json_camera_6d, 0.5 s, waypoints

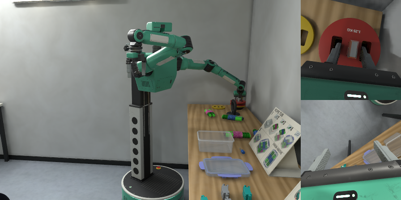R -76 -143 1387, 1 97 23, 61 -19 77, 110. L 901 7 2553, 9 73 68, 99 1 -14, 48. Base. Camera 692, -2 -97 -23
{"right": {"position": [-0.076, -0.143, 1.387], "rotation": [-0.791, -0.131, 0.597, 0.611, -0.187, 0.769], "gripper": 0.110}, "left": {"position": [0.901, 0.007, 2.553], "rotation": [0.108, -0.688, 0.718, 0.990, 0.010, -0.139], "gripper": 0.048}, "base": [0.000, 0.000, 0.000]}

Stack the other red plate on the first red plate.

{"right": {"position": [-0.078, -0.143, 1.387], "rotation": [-0.791, -0.130, 0.598, 0.611, -0.189, 0.768], "gripper": 0.110}, "left": {"position": [0.901, 0.024, 2.556], "rotation": [0.104, -0.688, 0.719, 0.990, 0.003, -0.141], "gripper": 0.062}, "base": [0.000, 0.000, 0.000]}
